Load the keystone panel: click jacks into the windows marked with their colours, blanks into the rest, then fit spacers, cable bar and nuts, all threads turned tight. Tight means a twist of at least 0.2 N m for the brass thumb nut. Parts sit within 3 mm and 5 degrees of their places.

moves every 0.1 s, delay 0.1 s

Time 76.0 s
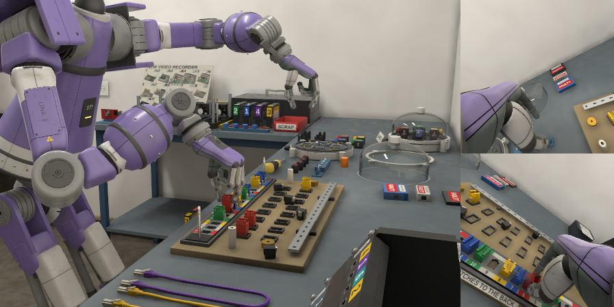C512 R499581519503600498593497465007t515530624i516559625m507545563r490542556e418562486 L549540603500600500400501509019t515477625i515430625m506457574r490460566e483492669

R500508500
R500513500
R500516499
R500515499t504534485i506468483r500501499
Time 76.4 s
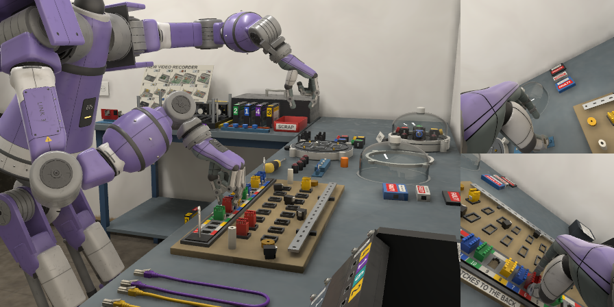C512 R499582519504600498593496465007t515530624i516559625m507545563r490542556e417563487 L549540603501600500400501509019t515477625i515430625m506457574r490460566e483492669

hold
R499505499
R499499499
R500498499
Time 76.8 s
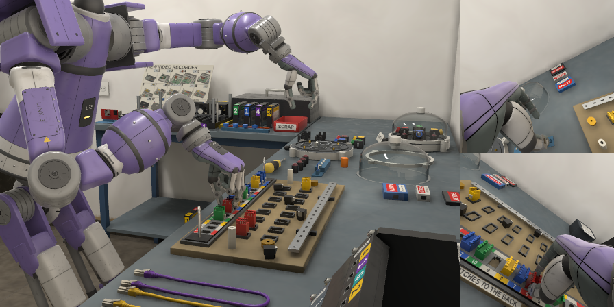C512 R499583519504600499593496465007t514530624i516559625m507545563r490543556e417563487 L549540603500600500400501509019t515477625i515430625m506457574r490460566e483492669

hold
hold
hold
Rt503526490i505475489
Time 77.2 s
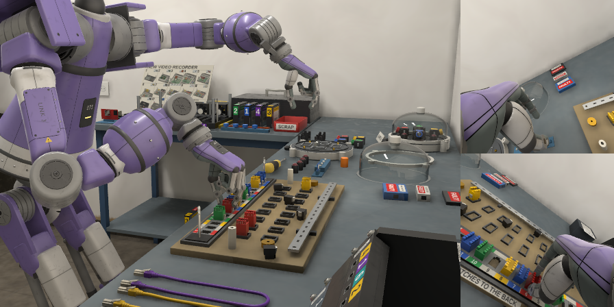C512 R499583519503600498594497465007t514530624i516560625m507545563r490543556e417563487 L549540603501600500400501509019t515477625i515430625m506457574r490460566e483492669

Rt501509497i501491497
Rt500499500i500501500
Rt500499500i500501500
Rt500499500i500501500
Rt500499500i500502500
Rt500495500i500506500m500500502r500499502
Rt500493500i499509500m500501504r500499505
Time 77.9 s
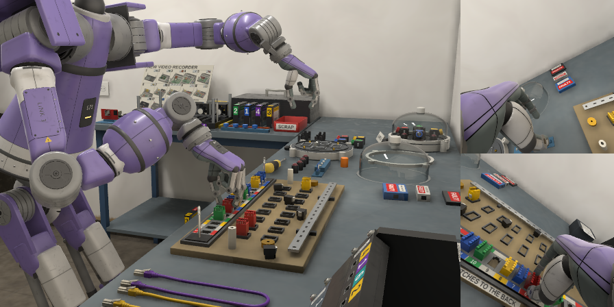C512 R499583519503600498593496465011t515527624i516562625m507545563r490543556e417563487 L549540603501600500400501509019t515477625i515430625m506457574r490460566e483492669

Rt500496500i499507500m500499505r500499505
Ri500503500m499500506r500499505
R500498500t500501500m499499505r500499505
R500486499m500500502r500499504
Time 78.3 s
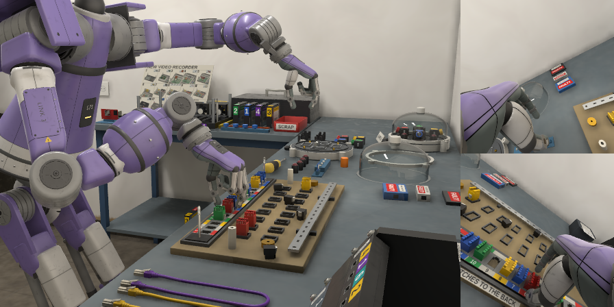C512 R499583519503600498593496465021t514522624i515570626m507545569r490542561e417563487 L549540603501600500400501509019t515477625i515430625m506457574r490460566e483492669

R503474495m500500502r500499503
R511477480500499499500m500500502e512489487
R520485464e507486479
R523498457500499499500e500487480
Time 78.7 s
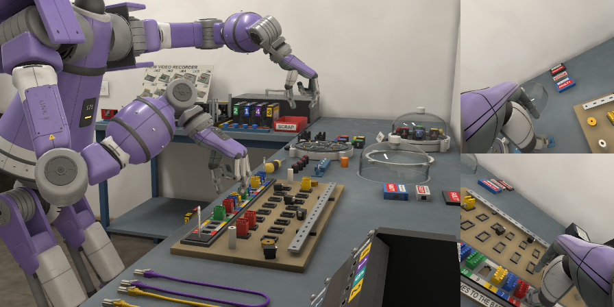C512 R501574515504600498594496465020t515523624i515570626m506544572r490540565e421560484 L549540603501600500400501509019t515477625i515430625m506457574r490460566e483492669

R522506460500499498500m500499501e496490483
R513510475
R504511491m500499501
Rm500500501
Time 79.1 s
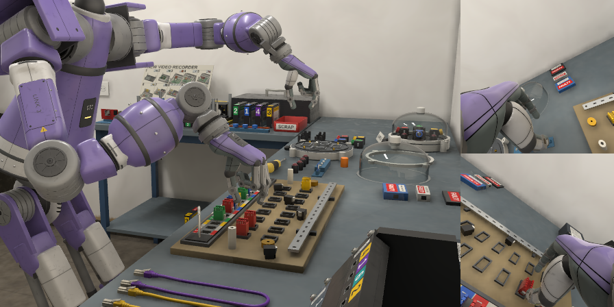C512 R509576499505600498594494466019t515523624i515570626m506544573r490540566e420556477 L549540603500600500400500509019t515477625i515430625m506457574r490460566e483492669

R500503501
hold
hold
R500506501
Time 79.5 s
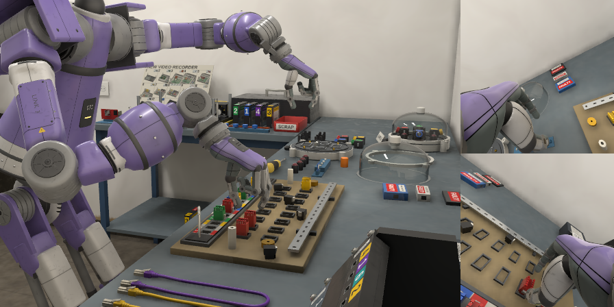C512 R510578499506600498594494466019t515523624i515570626m506543574r490540566e419557477 L549540603501600500400501509019t515477625i515430625m506457574r490460566e483492669

R501512501
R501513501
R500511500t501503500i500497500
R499506500t501505500i500495500
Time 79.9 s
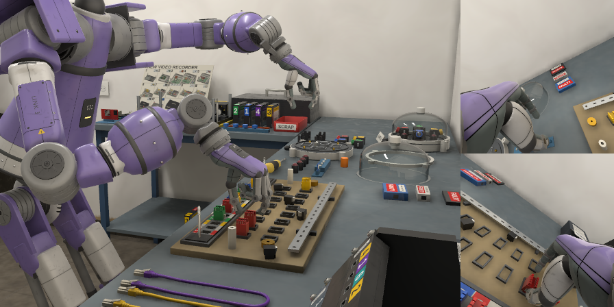C512 R510581499506600498594494466019t515523624i515570626m506543574r490540566e418558478 L549540603501600500400501509019t515477625i515430625m506457574r490460566e483492669

Rt500505500i499495500
R500500500t500504500i500494500
Rt500504500i500494500
Rt500504500i501494500
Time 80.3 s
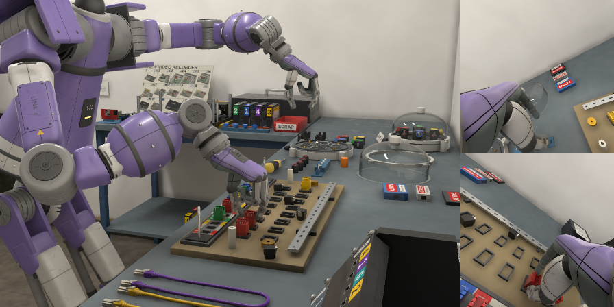C512 R510583499506600498594494466011t515528624i515565626m506543574r490540566e418558479 L549540603501600500400501509019t515477625i515430625m506457574r490460566e483492669

Rt500501500i500498500
Rt501511497i502487496m500500499r500500499
Rt502524491i504475489m500500497r500500497
Rt504534485i507466482
